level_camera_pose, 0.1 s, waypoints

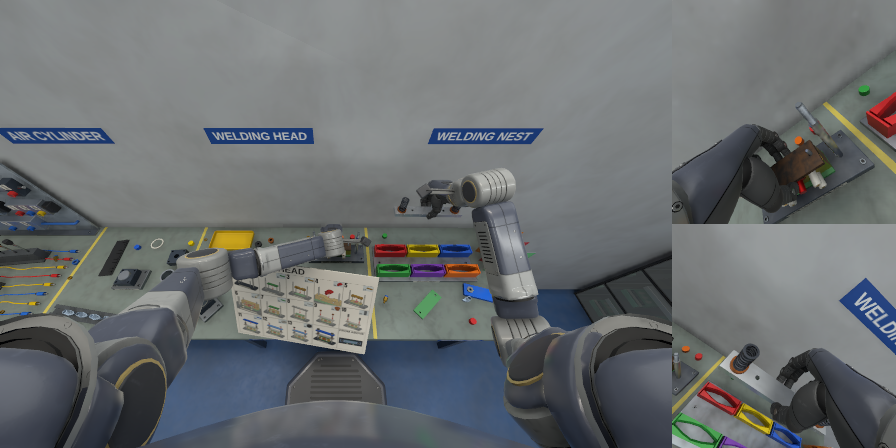R 271 514 417, 0 100 0, 0 0 100, 25, tips 15 27 124, 23 67 125, 6 67 125, -10 43 56, -22 42 51. L 1 738 428, 0 100 0, 0 0 -100, 35, tips 15 -22 124, 24 -72 125, 6 -72 125, -10 -40 62, -21 -40 56. Base. Head 0 54. Camera 822, 0 81 58, 100 0 0
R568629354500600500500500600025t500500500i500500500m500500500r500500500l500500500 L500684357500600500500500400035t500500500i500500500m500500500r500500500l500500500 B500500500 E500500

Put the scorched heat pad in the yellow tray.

R568628354500600500500500600010t502519493i499489497m499489496 L500679357500600500499500400020t502480495i499510498m500509497r500500497l500500497 E500497
